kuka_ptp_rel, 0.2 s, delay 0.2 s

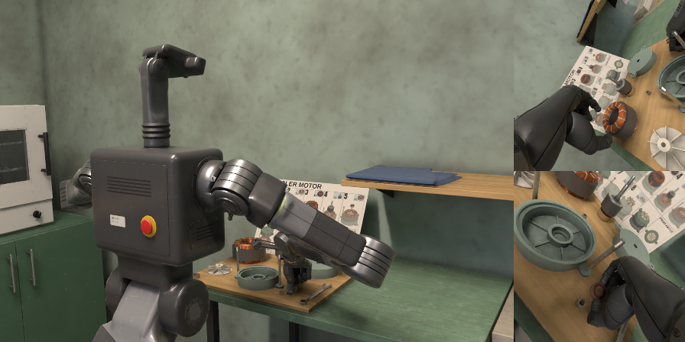R joints 43 47 -72 120 23 -65 55, 398 -127 14, 0 0 -100, 94 34 0, 17, tips 17 23 106, 17 66 108, 6 43 74, -10 40 66, -21 39 60. L joints 45 64 -52 129 40 -46 21, 456 183 181, 42 -4 -91, -67 66 -34, 29, tips 15 -16 124, 15 -77 125, 6 -44 74, -10 -40 66, -21 -39 60. Torso joints 322. Base. Camera -832 -853 595, 82 56 -15, 56 -83 -2

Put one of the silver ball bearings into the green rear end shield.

R: GRIP(0.3)
R: SET_thumb({thumb_x -0.1, thumb_y 3.5, thumb_z -1.1})
R: SET_index({index_x 0.0, index_y -2.6, index_z -1.1})
R: SET_middle({middle_x 0.0, middle_y 0.0, middle_z -1.0})
R: SET_ring({ring_x 0.0, ring_y 0.0, ring_z -1.2})
R: SET_little({little_x 1.0, little_y 0.0, little_z -1.2})
L: GRIP(29.6)
